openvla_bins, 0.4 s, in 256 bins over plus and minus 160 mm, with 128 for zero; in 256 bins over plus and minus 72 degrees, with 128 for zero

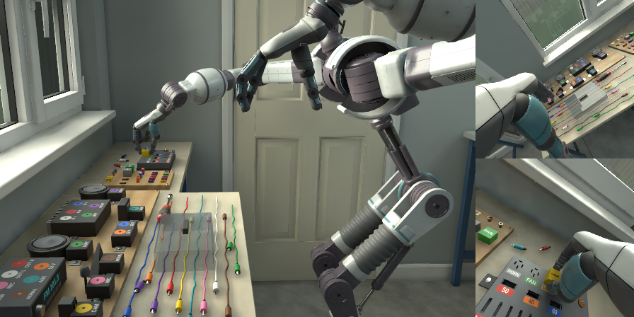R -370 -35 1844, -1 97 24, -100 -1 2, 8, tips 20 40 152, 23 81 154, 9 56 79. L 87 -115 921, 0 97 25, 100 1 -1, 119, tips 22 14 152, 30 -130 154, 6 -130 154. Base. Camera 487, 0 -97 -25

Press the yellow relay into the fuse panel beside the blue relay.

128 132 129 128 128 128 0 128 128 128 128 128 128 128 128 128 128 128 128 128 128 128 255 128 128 128 128 128 128 128 128 128 128 128 128
